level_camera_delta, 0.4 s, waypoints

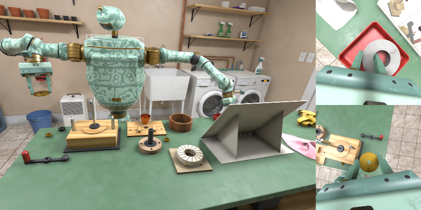R -493 247 673, 28 87 -40, -81 -1 -58, 53. L 520 443 957, 33 90 -29, -65 0 -76, 32. Base. Camera 493, 2 39 92, 100 -6 0

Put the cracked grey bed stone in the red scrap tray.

R500500500500500500490 L499528500499500500468 B500500500
